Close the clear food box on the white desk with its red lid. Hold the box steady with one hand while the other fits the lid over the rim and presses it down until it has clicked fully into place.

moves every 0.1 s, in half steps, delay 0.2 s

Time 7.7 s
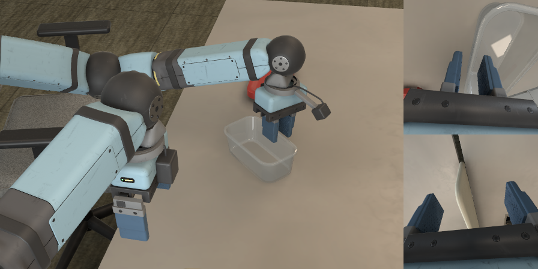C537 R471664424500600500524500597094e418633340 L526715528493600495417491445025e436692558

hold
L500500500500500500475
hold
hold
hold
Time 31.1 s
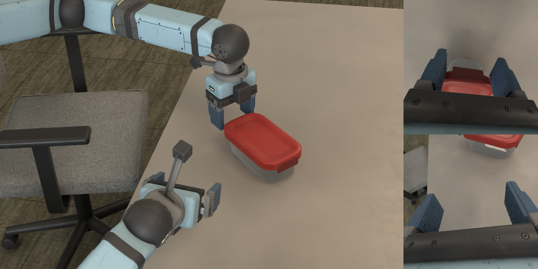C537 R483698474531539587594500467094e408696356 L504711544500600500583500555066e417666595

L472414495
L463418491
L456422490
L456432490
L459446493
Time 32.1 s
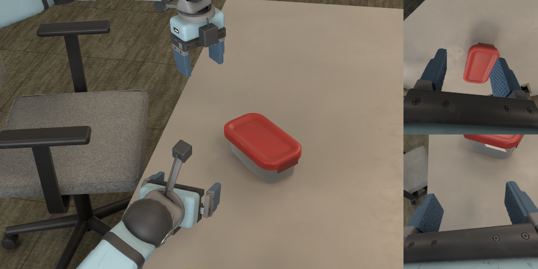C537 R483698474531539587594500467094e408696356 L489678541501600500583499555066e412656601

hold
hold
hold
hold
hold
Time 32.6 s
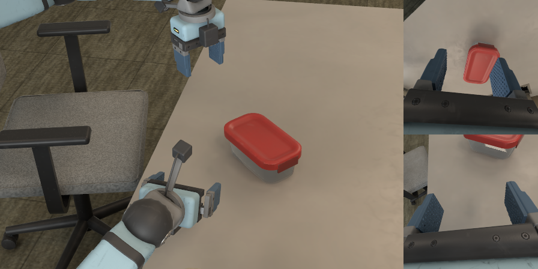C537 R483698474531539587594500467094e408696356 L489678542500600500583500555066e412656601

hold
hold
hold
hold
hold
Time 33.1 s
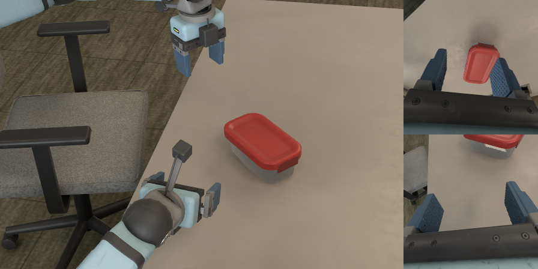C537 R483698473531539587594500467094e408696356 L489678542500600500583500555066e412656601

done
